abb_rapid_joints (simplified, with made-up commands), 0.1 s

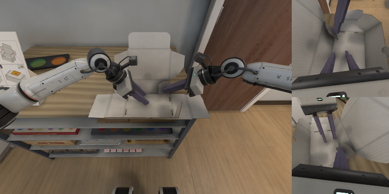R joints 89 55 -100 104 -71 36 -31, 521 -92 865, 28 69 -67, 93 -37 1, 0. L joints 68 33 -69 99 -99 69 -16, 495 7 839, 13 -53 -84, -97 -24 0, 42. Torso joints 275. Base. Head 0 49. Camera 146 0 1241, 66 0 -75, 0 -100 0
T_ROB_R: MoveAbsJ [88.9,54.6,-99.8,104.4,-70.6,35.5,-31.3], v10, fine, tool0;
T_ROB_R: g_MoveTo 0.0;
T_ROB_L: MoveAbsJ [67.7,32.9,-68.8,99.3,-98.7,69.1,-15.7], v10, fine, tool0;
T_ROB_L: g_MoveTo 41.9;
Set_torso [274.8];
Set_base [0.0,0.0,0.0];
Set_head [0.1,48.7];

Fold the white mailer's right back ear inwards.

T_ROB_R: MoveAbsJ [88.8,59.0,-98.2,106.4,-67.9,38.0,-34.7], v200, fine, tool0;
T_ROB_R: g_MoveTo 0.5;
T_ROB_L: MoveAbsJ [66.9,32.3,-69.8,98.3,-99.3,69.0,-16.5], v150, fine, tool0;
T_ROB_L: g_MoveTo 42.1;
Set_torso [273.9];
Set_head [0.2,48.6];
